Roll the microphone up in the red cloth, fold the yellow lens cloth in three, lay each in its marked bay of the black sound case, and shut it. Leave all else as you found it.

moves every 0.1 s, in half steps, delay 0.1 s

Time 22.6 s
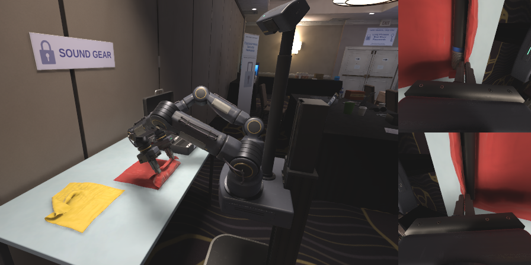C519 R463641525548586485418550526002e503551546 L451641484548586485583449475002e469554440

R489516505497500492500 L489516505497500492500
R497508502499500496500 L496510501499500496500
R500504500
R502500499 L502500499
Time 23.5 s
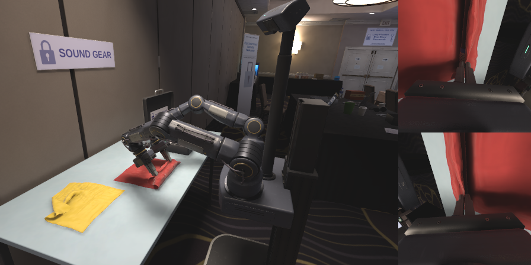C519 R460645526555582483422557524002e498561544 L448644485555582483578442476002e467564445

R500496500500500500540 L500496500500500500540
R498494501500500500540 L498494501500500500536
R497490502500500500540 L496490501
R492480503501498502540 L491480501
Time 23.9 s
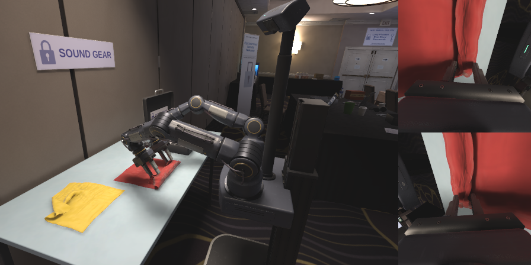C519 R459644526555582483422557524035e498562543 L447644486555582483578442476042e467564446

R487472502502494503540 L484470501501500504500
R489468498509484511540 L475460488502500511500
R496468493517470522540 L469454472506500516500
R504470485525454534531 L467448455508500523500
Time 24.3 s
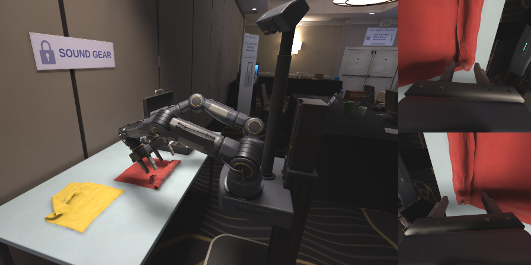C519 R457638526551586492417552520087e498559541 L442637484551585484581447475045e467561445

R510476479532442541500 L465448441508500530500
R512478475536438543500 L465450437510500532500
R511478473534436544500 L464450435510500532500e529434428
R508480473534436544500 L464448435511500534500e534438429
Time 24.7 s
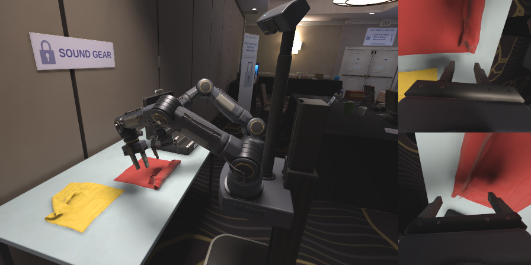C519 R458633521517594530403522488110e507537532 L434626472531595491591468472045e472545432

R504486473536436546500 L463446438511500534500e540442434
R497500473537434545500 L467450443508500530500
R491510472537436545500 L471456450508500526500
R490518471533438543500e519504381 L480470463505500518500
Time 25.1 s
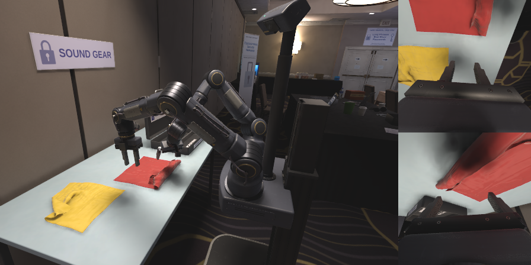C519 R458632516466580550416499445110e518524516 L426615458508600498595492471045e481532417

R490518471532442541500e519524360 L491482479502500511500
R491516475531446539500e505548374 L496490493502500506500
R491514472530444538500e481564411
R493514471525450534500e470568441
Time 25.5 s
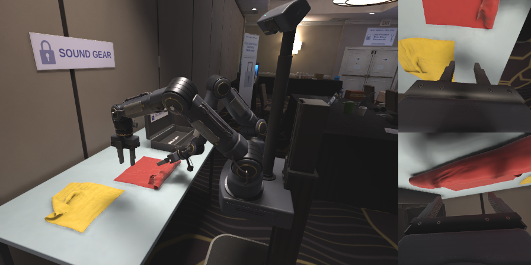C519 R456636510425551542449496414110e521529489 L423611454500600500596500471045e485528412

R496510476517464525500
R499506484509480513500
R499500496502492506500
hold
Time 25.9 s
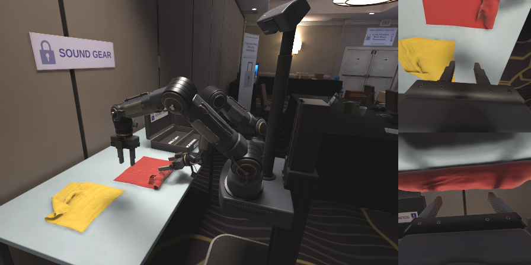C519 R455638505410535528470500404110e516540480 L423611454500600500596500471045e485527412

hold
R503498501
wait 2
L504498502
hold
L502498503
hold
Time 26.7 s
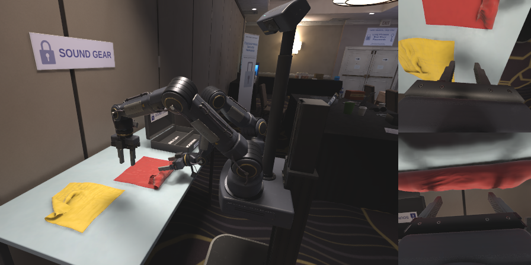C519 R455638505410534527471500404110e516540480 L424611454500600500596500471045e485527412

hold
R507518500
R507536500
R478532510
R443520519
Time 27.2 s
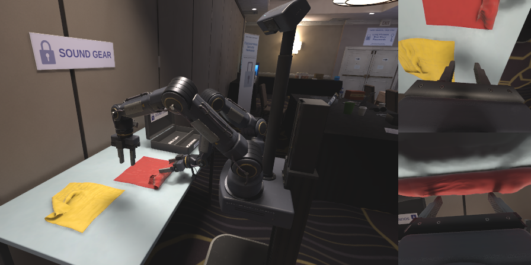C519 R455642505410534528471500404110e514544479 L423611454500600500596500471045e485527412

R427524527502500496500
R427526527 L501500502
R427522525
R432518524
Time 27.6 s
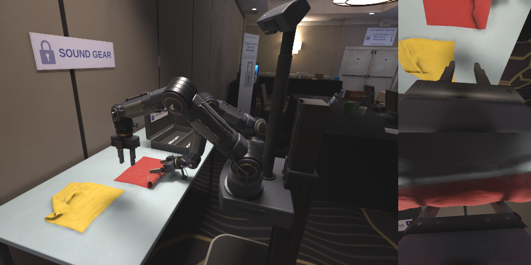C519 R440645510410533528470498405110e508549485 L423612454500600500596500471045e485527412

R455504518
R487486506e505494497
R523476494
R552472484
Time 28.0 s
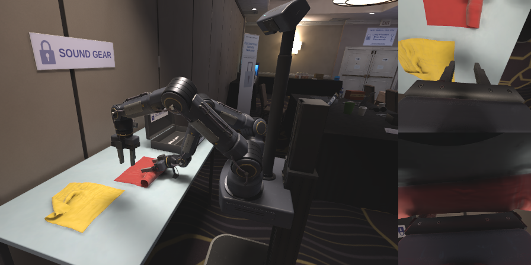C519 R430645513410535527470499405110e505550488 L423612454500600500596500471045e485527412

R566474480
R565480483
R544500490
R517518496
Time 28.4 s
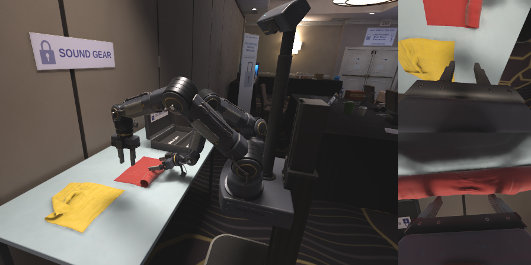C519 R442640509410534528471500404110e511544484 L424611454500600500596500471045e485527412

R475522509
R441524520
R427526527
R429526526e473536518
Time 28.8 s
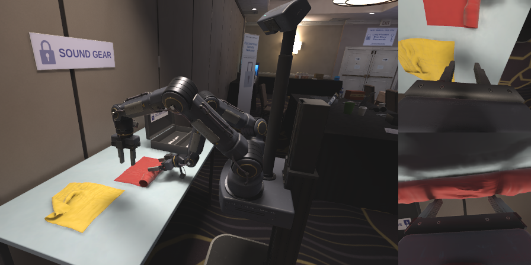C519 R437643510410533528470498405110e508548486 L424611454500600500596500471045e485527412

R429526526
R430522525
R456506517
R487486506
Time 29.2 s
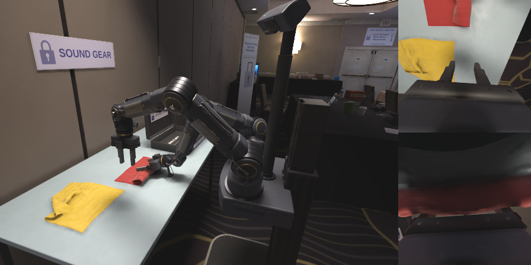C519 R421646516410534528470497405110e502554491 L424612454500600500596500471045e485527412

R524476496
R553474486
R564476481
R561480483
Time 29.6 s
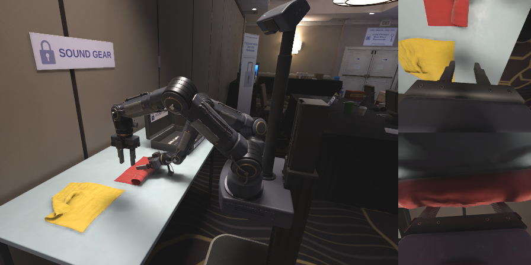C519 R424643515410535528471500404110e505549490 L424612454500600500596500471045e485527412

R541500489
R515518497
R475522509
R443524519e476536514
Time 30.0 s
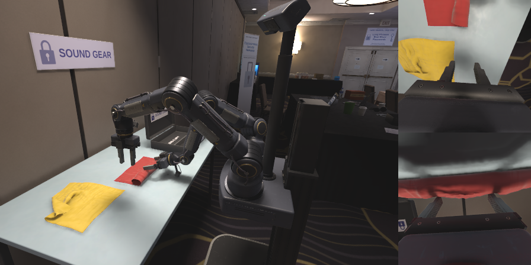C519 R433641512410533528470499405110e507547487 L424611454500600500596500471045e485527412

R427526525e475538517
R427530527
R429532526
R435526525
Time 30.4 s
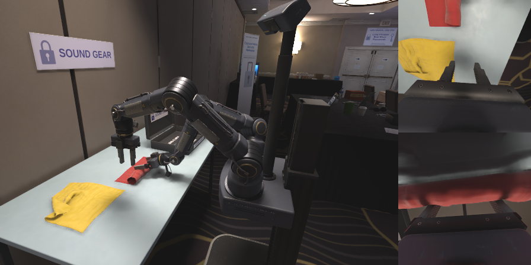C519 R417644516410533527470497405110e502554492 L423612454500600500596500471045e485527412

R458510516
R487486506
R524476496
R552472487
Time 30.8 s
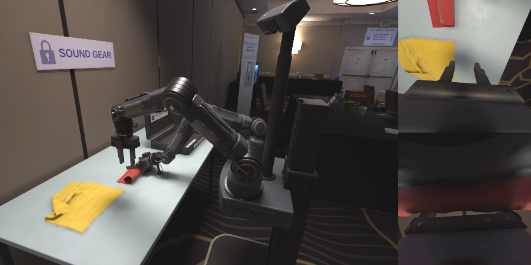C519 R408645520410535527470499405110e500557495 L423612454500600500596500471045e485527412

R564476481
R563480482
R543500488
R517518496
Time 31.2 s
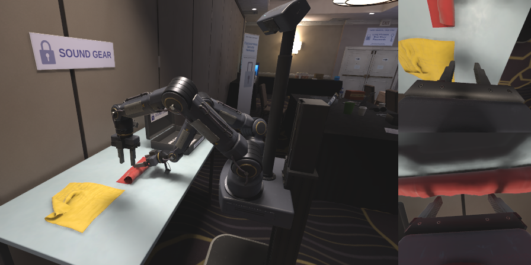C519 R420640516410534528471500404110e505549492 L424611454500600500596500471045e485527412

R473522511e484532501
R442524522
R429528526
R427528527
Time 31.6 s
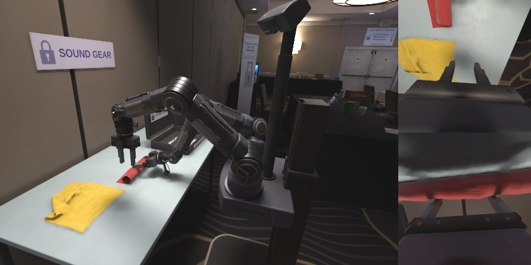C519 R415642517410532528470498405110e502553493 L424611454500600500596500471045e485527412

R429530526
R435530525
R458510516
R487490509
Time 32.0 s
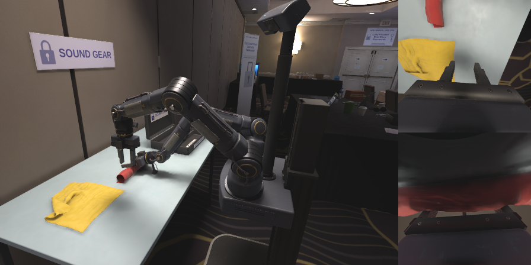C519 R398646522410534527470497405110e497562499 L423612454500600500596500471045e485527412

R524478496
R553474486
R564474481
R563480482e522464476
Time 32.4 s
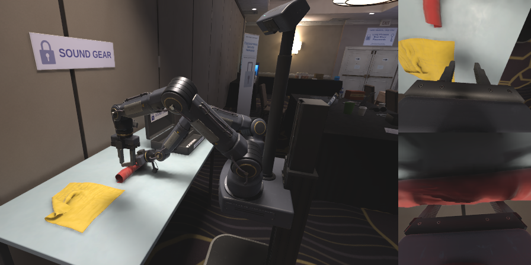C519 R402642522410534528470500404110e499558497 L424612454500600500596500471045e485527412

R543500488
R515518497
R473522511
R443526519
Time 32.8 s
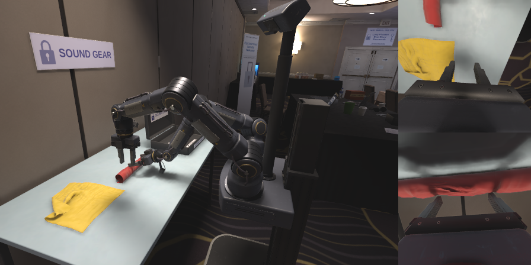C519 R410641519410533528470499404110e502554494 L424611454500600500596500471045e485527412

R429530526
R427530525
R430530525
R435528525
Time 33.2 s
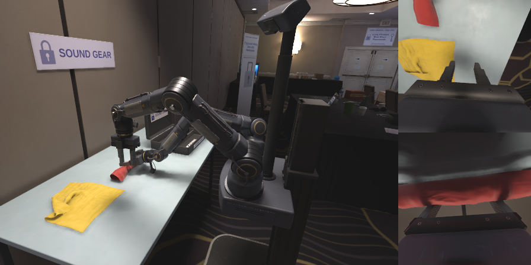C519 R395643523410532528470497405110e497563499 L423612454500600500596500471045e485527412

R457512519
R482498509
R498488504
R501490502
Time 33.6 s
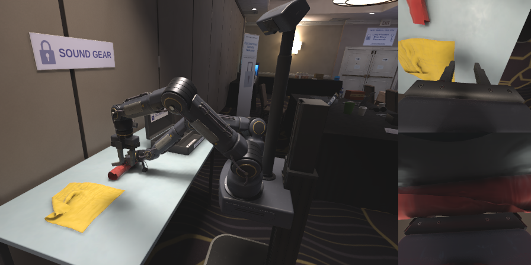C519 R385645527410535527470499405110e494571502 L423612454500600500596500471045e485527412

hold
hold
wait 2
R501498502
hold
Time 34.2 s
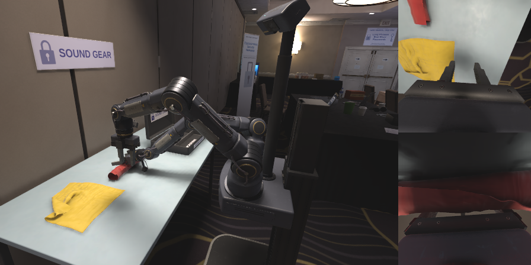C519 R384644527410534528470500404110e494571502 L424612454500600500596500471045e485527412

R502498503
hold
hold
hold
R507488500500500500460 L509500499
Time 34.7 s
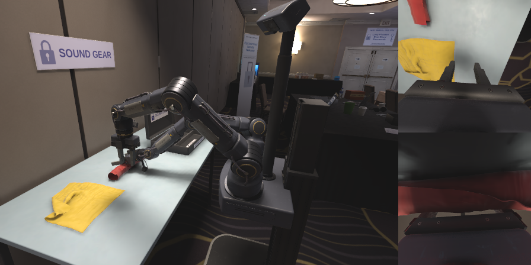C519 R384644527410534528470500404110e494571502 L424612454500600500596500471045e485527412

R515474497500500500460 L515502497
R526456492497504499460 L526502495
R538448489493508497500 L535504491
R558452485484518491500 L539506490
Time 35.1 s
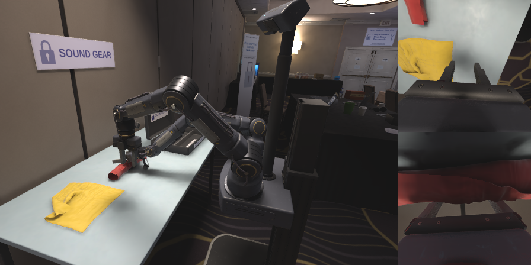C519 R387639526411535528469499405110e496564501 L426612454500600500596500471045e487526411

R575464483474530486460 L538506492
R577474482471534486462e543442452 L533506492
R573484483471534486500e531442496 L529504493
R573492483470534484500e522438533 L527504494
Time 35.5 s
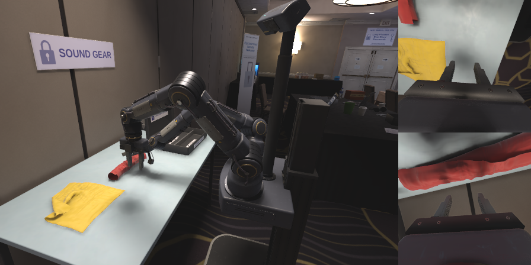C519 R401631522420547537452487413054e505549491 L434614451500600500596500471045e491522408

R584492478466538482500e523436552 L532504493
R599486472461546478500 L536506493
R609484465457550476500 L540506492
R613484463456550477500 L540506492
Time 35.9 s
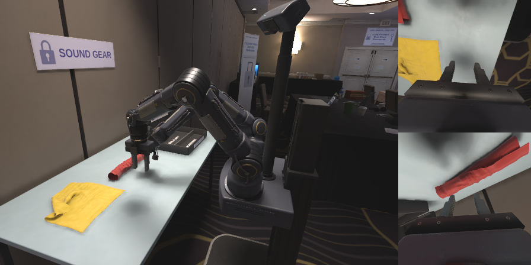C519 R420628517440567543427476437045e511535500 L441615450500600500596500471045e495520406

R614484462454550475500 L541506489
R610482463456550474500 L539506490
R610480460454552475500 L541508489
R609480458456550477500 L539508490
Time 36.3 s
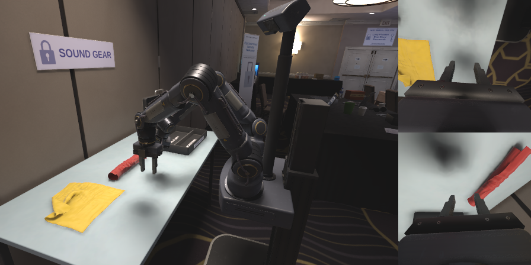C519 R444625509469589534406476477045e519524512 L449617447500600500596500471045e500517404

R605480459457548476500 L536506493
R597480462460546476500 L529504493
R578484469467538483500 L518502495
R552488480478524488500 L509500499
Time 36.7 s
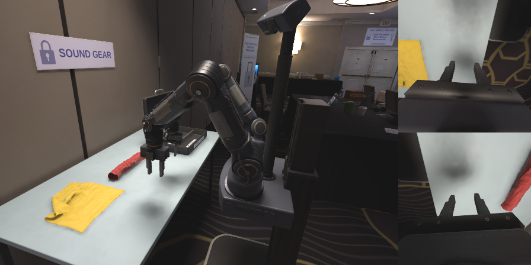C519 R466620499494599510402492518045e527517523 L457619445500600500596500471045e504515403

R527494489487512492500
hold
L503498501
R503498501
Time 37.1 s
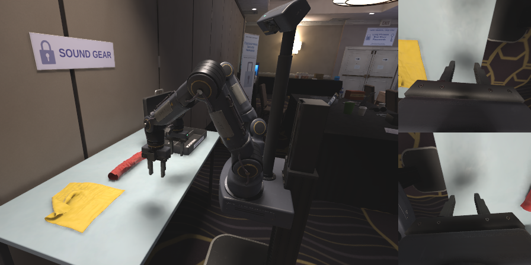C519 R473619496500600500404500529045e530515527 L457619445500600500596500471045e505515402

hold
B503503500
B510509501
B519516502
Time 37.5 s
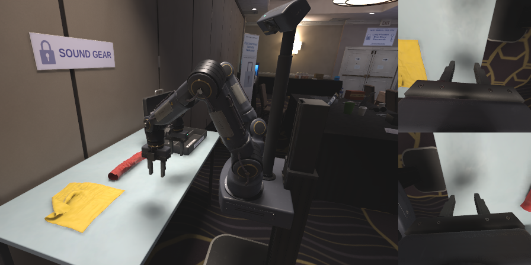C519 R472619496500600500404500529045e529515527 L457619445500600500596500471045e504514402

B527523503
B533529503
B538534504
B543539504
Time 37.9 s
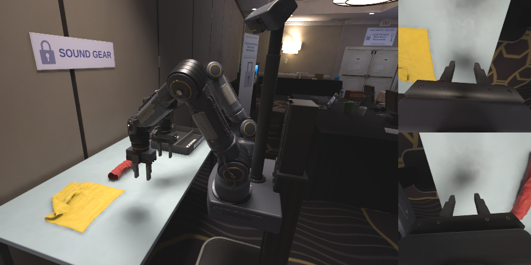C519 R457619488500600500404500528045e515515521 L441619437500600500596500472045e491515396

B547542505
B549543505
B549543505
B547542504
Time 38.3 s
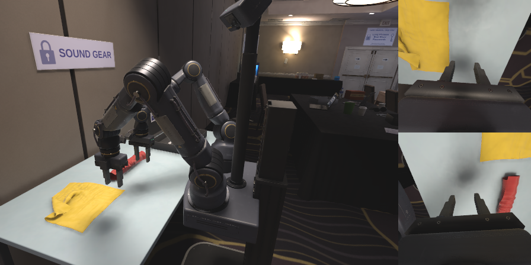C519 R431619475500600500404500527045e490515509 L416619423500600500596500473045e468515383

B545540505
B540535504
B536531504
B529525503
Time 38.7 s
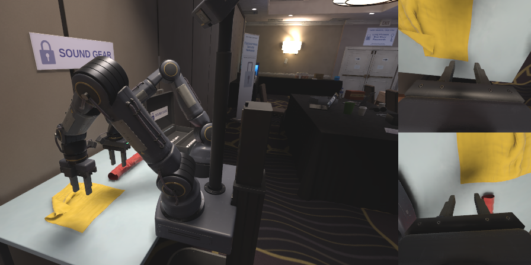C519 R407619462500600500403500526045e465515497 L394619411500600500597500474045e445514371

B522519502
B514513501
hold
hold
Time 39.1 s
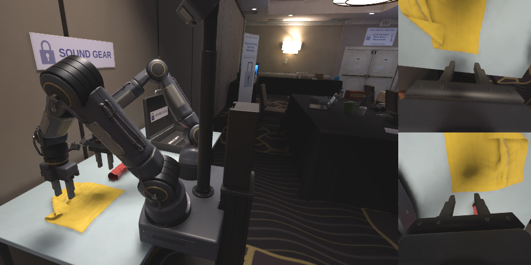C519 R397619457500600500403500525045e453515491 L384619405500600500597500475045e434514365

hold
hold
hold
hold
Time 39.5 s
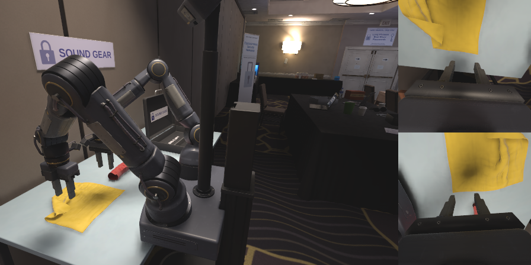C519 R398619457500600500403500525045e453515490 L384619405500600500597500475045e433514365

hold
hold
R510514501 L510514501
R518532502 L518532502
R530556502 L529554504
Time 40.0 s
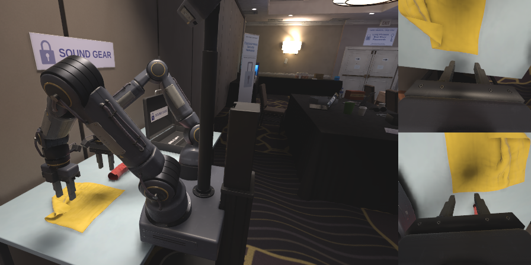C519 R399621457500600500403500525045e452515490 L385621405500600500597500475045e433515365

R537572502 L539572505
R540580502 L542580505
R537580502 L539578505
R530580502 L529578504500498500500
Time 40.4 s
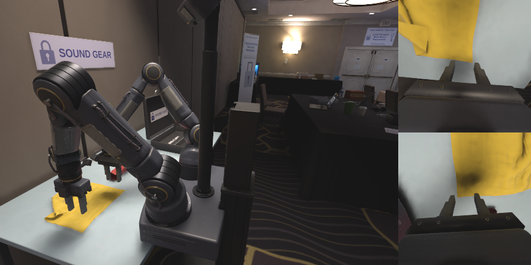C519 R406637458500600500403500525045e448518488 L393638406500600500597500475045e427518367

R517572501 L518570502
R508556502 L510556501
R503536501 L503538501
R503522501 L501522502
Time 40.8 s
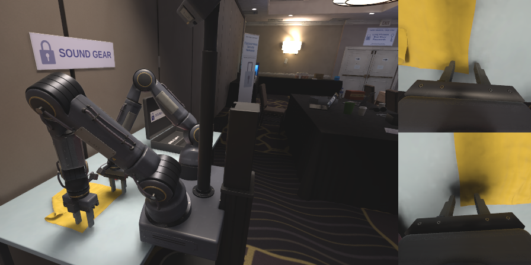C519 R409652458500600500403500525045e440525482 L396652406500600500597500476045e417524373

R501512502 L500510500
R503506501 L502504499
hold
hold
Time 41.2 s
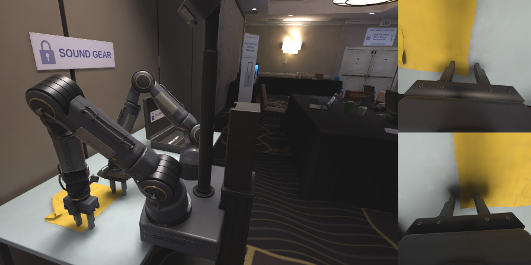C519 R409654457499600500403499525045e439526481 L396654407499600500597501476045e414526375

hold
R503506501499498498460 L503504501499500498460
R503506501499498498460 L503504501499500498460
R503506501499500498460 L502504499499500498460
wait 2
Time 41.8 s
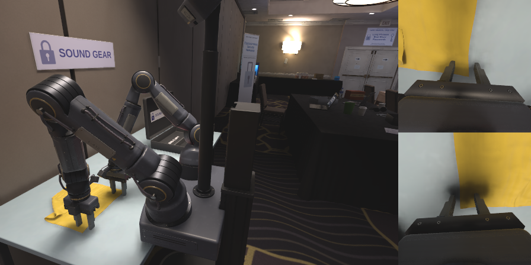C519 R409654458499600500403499525045e439526481 L396654407499600500597501476045e414526376

L504504499501500497465
hold
R506506501501500497468
hold
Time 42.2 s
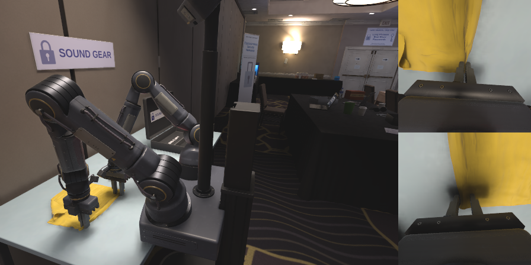C519 R409654458499600500403499525018e439526481 L396654407500600500597500476003e414526375

hold
hold
hold
R503502501 L502500499
R503494501 L502494499
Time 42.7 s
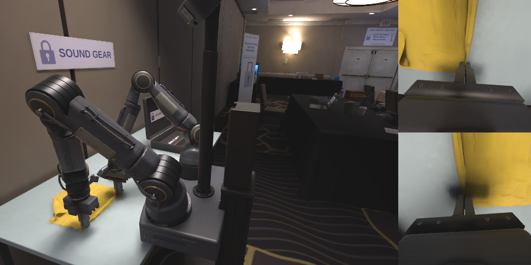C519 R409654458499600500403499525003e439526481 L396654407500600500597500476002e414526375

R504474499 L500474500500502500500
R503448498500502500500 L500446500
R503424498500504500500 L496424498498504501500
R502406496500506500500 L492406498500506500500
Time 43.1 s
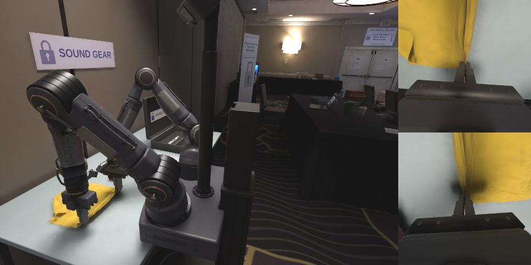C519 R409646457500600500403500526002e442523483 L396646406500600500597500474002e419523372

R502400496500506500500 L492398498500506500500
R501394497500504500500 L494394499
R500392500 L496392501499502498500
R498392501 L497390502
